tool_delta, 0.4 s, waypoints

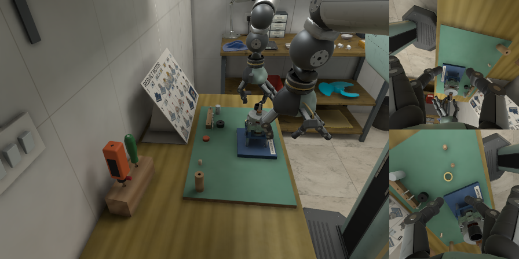R 214 478 858, 3 100 -1, 89 -3 -45, 41, tips 0 -30 145, 23 103 129, 0 29 147, -23 102 129. L 214 379 503, 0 98 18, -100 0 0, 46, tips 0 33 145, 23 -102 130, 0 -31 146, -23 -102 130. Base. Camera 1459, -2 58 82, 100 4 0

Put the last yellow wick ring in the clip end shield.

R526484578501501481501t500500500i500500500m500500500r500500501 L500500500500500500501t500501500i500498499m500500500r500498499 B500500500
